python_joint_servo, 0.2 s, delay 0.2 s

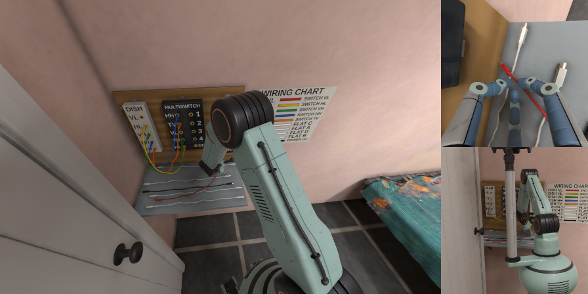R joints -6 37 115 72 -28 147, 547 -49 869, 49 -39 -78, -61 48 -63, 13, tips 0 -15 146, 12 8 146, -12 7 146. Torso joints 288. Base. Head -25 43. Camera 47 175 1544, 66 -31 -69, -42 -91 0
arm.servo_j([-0.107, 0.654, 2.003, 1.258, -0.491, 2.564])
arm.gripper.move(0.013)
arm.move_thumb(0.000, -0.015, 0.146)
arm.move_index(0.012, 0.008, 0.146)
arm.move_middle(-0.012, 0.007, 0.146)
torso.move(0.288)
base.move(0.000, 0.000, 0.000)
head.move(-0.434, 0.759)

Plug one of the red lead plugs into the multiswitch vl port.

arm.servo_j([-0.107, 0.673, 1.999, 1.231, -0.496, 2.595])
arm.gripper.move(0.021)
arm.move_thumb(0.000, -0.018, 0.146)
arm.move_index(0.017, 0.010, 0.146)
arm.move_middle(-0.017, 0.010, 0.147)
